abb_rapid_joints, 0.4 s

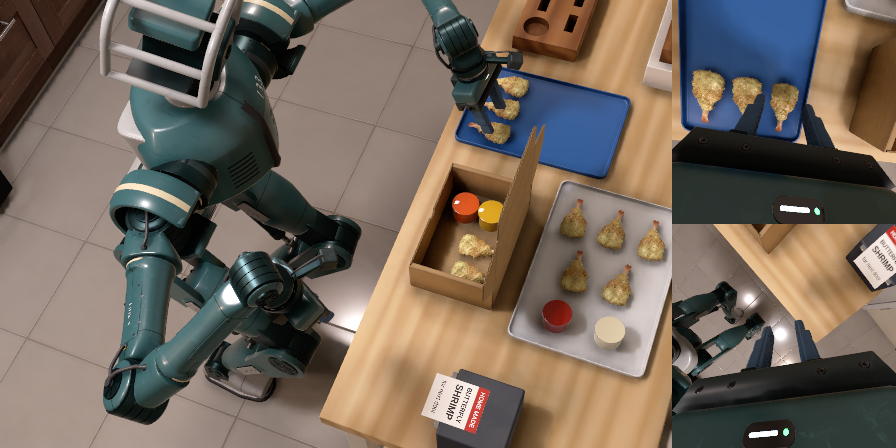R joints 95 71 -51 110 -66 108 -10, 375 -298 208, 19 32 -93, 86 -51 -1, 30. L joints 89 56 -76 110 -102 89 47, 500 247 59, 35 -2 -94, -8 -100 -1, 52. Torso joints 251. Base. Camera 781 -859 1563, -27 45 -85, 93 36 -11
T_ROB_R: MoveAbsJ [94.5,70.9,-51.5,109.8,-65.6,107.7,-10.3], vmax, fine, tool0;
T_ROB_R: g_MoveTo 30.4;
T_ROB_L: MoveAbsJ [88.7,56.2,-75.8,109.8,-101.9,89.1,47.4], vmax, fine, tool0;
T_ROB_L: g_MoveTo 51.8;
Set_torso [250.9];
Set_base [0.0,0.0,0.0];

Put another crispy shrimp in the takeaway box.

T_ROB_L: MoveAbsJ [84.6,54.9,-77.8,107.3,-106.4,84.9,48.3], vmax, fine, tool0;
T_ROB_L: g_MoveTo 52.1;
